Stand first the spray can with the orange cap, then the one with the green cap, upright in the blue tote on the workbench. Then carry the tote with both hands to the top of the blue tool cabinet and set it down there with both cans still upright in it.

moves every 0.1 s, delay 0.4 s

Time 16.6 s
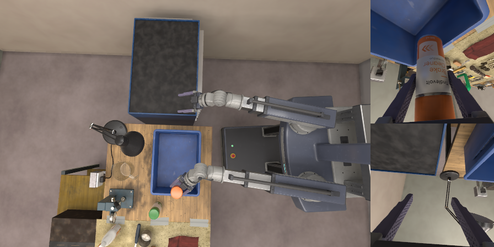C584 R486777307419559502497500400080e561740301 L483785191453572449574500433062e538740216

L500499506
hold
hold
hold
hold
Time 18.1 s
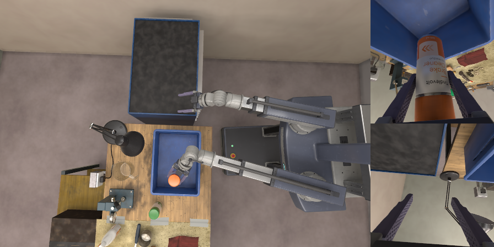C584 R486778307419559502497499400080e561741301 L480786203463572441585500447062e527741233

R501527500e498524500 L501527500e498524499
R500526499e499524500 L501526500e499524500
R501525500e500524500 L501525500e499524500
R501526500e499524500 L501527500e499524499
R501526500e500524500 L500526500e499524500
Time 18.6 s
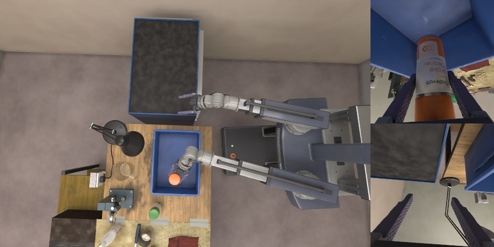C584 R486791307420560502497500400080e561751301 L480799203464573442585500447062e527751232

R501525499e500524500 L500526500e499524500
R500525499e500524500 L501526500e499524500
R501526499e499524500 L501527500e500524499
R501526500e499524500 L501526500e500524500
R501525500e500524500 L501526500e499524500
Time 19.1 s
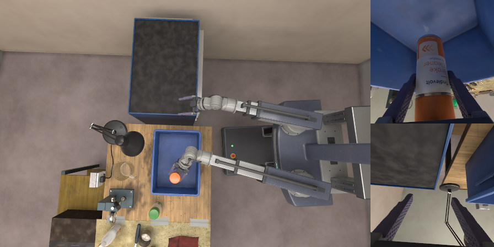C584 R486803307420560502497500400080e561764301 L480811203464573442585500447062e527764232

R500526500e499524500 L501526500e500524500
R500525500e499524500 L501526500e499524500
R501522500e501524500 L500522499e500524501
R501517500e503522500 L501517499e501522502
R501510499e502514500 L501510500e501514502
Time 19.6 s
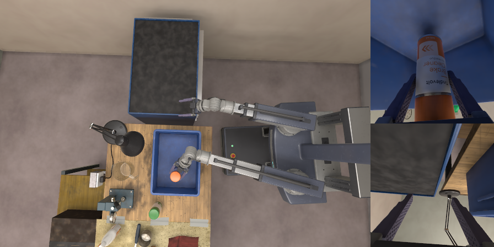C584 R486816307420560502497500400080e561776301 L480824203464573442585500447062e527776232

L501503500500500500500
hold
hold
hold
L500501500501500500518
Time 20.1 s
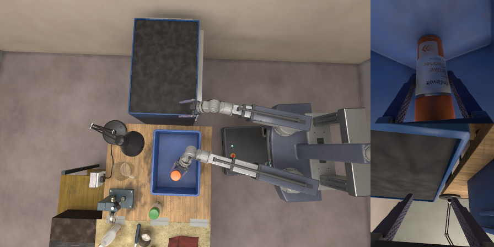C584 R486824307419559502497499400080e561787301 L480832203463571441585500447062e528787233

hold
hold
hold
hold
hold
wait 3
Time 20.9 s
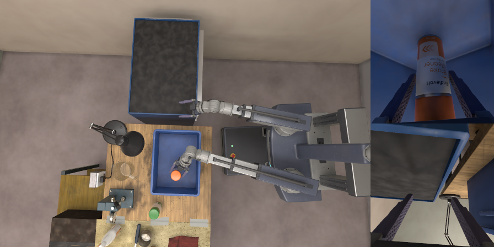C584 R486824307419559502497499400080e561787301 L480832203463572441585500447072e528787233

hold
R500498500 L501498499
R500493500e500494500 L501493499e499494500
R501484500e500485500 L500485500e499485500
R501475500e501478500 L500475500e499478502
R501470500e502476500 L501470500e500476503
R500469500e502476500 L501469500e501476503
R500470499e502476500 L500470500e500476502
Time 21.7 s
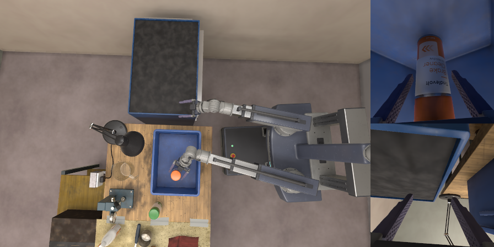C584 R486824307419559502497499400080e561787301 L480832203463572441585500447079e528787233

R500473499e500476500 L500473499e499476500
R500478499e498476500 L500478499e498476498
R501487500e498485500 L501487499e498485498
hold
hold
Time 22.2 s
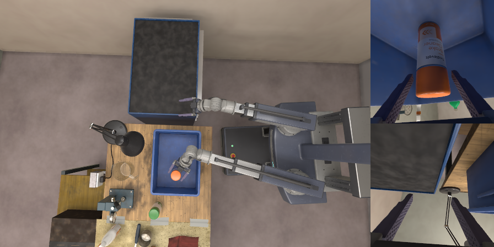C584 R486811307418558502497499400080e562775301 L480819203462571440585500447079e528775233

hold
hold
L497493494496500502500
L493485488492501505500
L487476479488502508500
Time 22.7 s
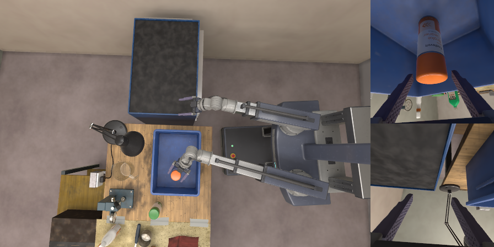C584 R486806307419559502497499400080e562769301 L480814203463572441585500447079e528769233

L483472471487505509500
R500499499 L479477464490510508500
L479487461494516504500
L481494462498519502500
L483498465499520501500
